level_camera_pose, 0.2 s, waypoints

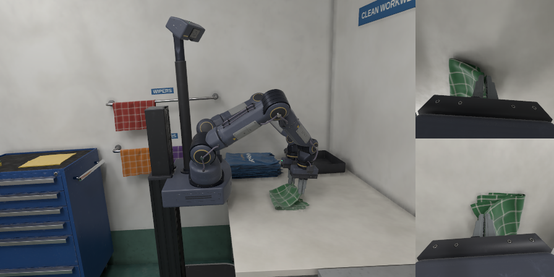R 396 544 1189, -9 99 9, -100 -9 0, 2. L 392 553 1328, -11 99 -9, 99 11 3, 6. Base. Camera 1420, -1 22 98, 100 7 0
R599636547491599509400491500002 L598638582489599491599511503006 B500500500

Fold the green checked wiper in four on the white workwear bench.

R601639547485598508401485500002 L601642581483598491598517502007
